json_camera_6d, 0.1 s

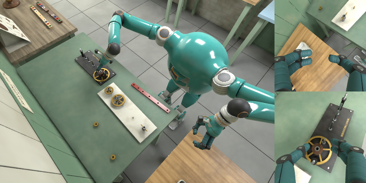R -259 -178 1092, -54 28 79, 30 -82 49, 55, tips 0 -37 146, 12 36 147, -12 36 147. L 258 213 714, -46 66 60, 12 -62 77, 38, tips 0 28 130, 12 -27 130, -12 -27 130. Base. Camera 956, 0 -51 -86
{"right": {"position": [-0.259, -0.178, 1.092], "rotation": [-0.785, -0.502, -0.362, 0.299, -0.820, 0.489], "gripper": 0.055, "thumb": [0.000, -0.037, 0.146], "index": [0.012, 0.036, 0.147], "middle": [-0.012, 0.036, 0.147]}, "left": {"position": [0.258, 0.213, 0.714], "rotation": [-0.878, -0.430, -0.208, 0.120, -0.621, 0.775], "gripper": 0.038, "thumb": [0.000, 0.028, 0.130], "index": [0.012, -0.027, 0.130], "middle": [-0.012, -0.027, 0.130]}, "base": [0.000, 0.000, 0.000]}

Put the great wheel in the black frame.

{"right": {"position": [-0.253, -0.155, 1.105], "rotation": [-0.783, -0.508, -0.359, 0.307, -0.817, 0.487], "gripper": 0.055, "thumb": [0.000, -0.037, 0.146], "index": [0.012, 0.036, 0.147], "middle": [-0.012, 0.036, 0.146]}, "left": {"position": [0.258, 0.213, 0.714], "rotation": [-0.878, -0.431, -0.208, 0.120, -0.621, 0.775], "gripper": 0.038, "thumb": [0.000, 0.028, 0.129], "index": [0.012, -0.026, 0.130], "middle": [-0.012, -0.026, 0.130]}, "base": [0.000, 0.000, 0.000]}
